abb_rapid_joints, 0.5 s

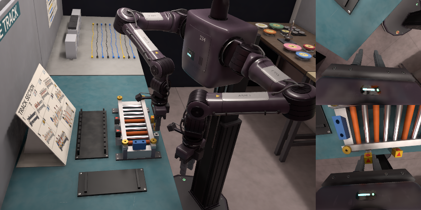R joints 97 2 -111 109 -67 0 34, 321 48 114, 0 0 -100, -30 -95 0, 21. L joints 105 82 -118 123 -78 -6 -120, 355 349 137, 0 0 -100, -94 -34 0, 33. Torso joints 856. Base. Camera 862 966 898, -43 -73 -53, -89 46 8
T_ROB_R: MoveAbsJ [97.2,1.5,-111.4,108.7,-67.4,-0.1,33.6], vmax, fine, tool0;
T_ROB_R: g_MoveTo 21.2;
T_ROB_L: MoveAbsJ [104.9,81.8,-117.6,122.8,-77.7,-5.6,-119.9], vmax, fine, tool0;
T_ROB_L: g_MoveTo 32.7;
Set_torso [856.3];
Set_base [0.0,0.0,0.0];

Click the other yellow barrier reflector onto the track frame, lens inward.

T_ROB_R: MoveAbsJ [96.2,1.1,-112.3,108.1,-66.9,-1.0,33.3], vmax, fine, tool0;
T_ROB_R: g_MoveTo 0.3;
